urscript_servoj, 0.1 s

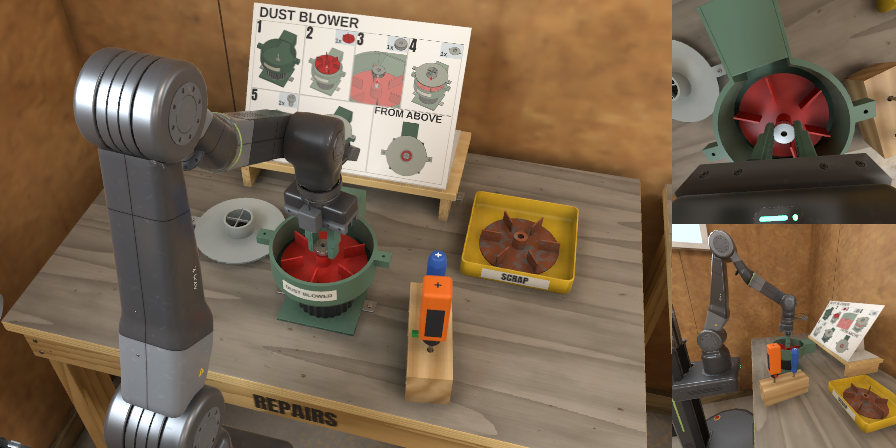R joints 4 22 100 0 57 9, 449 -94 135, 0 0 -100, -22 -98 0, 27. Torso joints 437. Base. Camera -324 -365 997, 68 22 -70, 28 -96 -3
servoj([0.0706, 0.3849, 1.7520, -0.0038, 1.0009, 0.1493])
rq_move(193)
set_torso([0.437])
set_base([0.000, 0.000, 0.0000])

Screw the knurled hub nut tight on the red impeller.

servoj([0.0707, 0.3834, 1.7533, -0.0044, 1.0035, 0.5993])
rq_move(254)
set_base([0.000, 0.000, 0.0006])
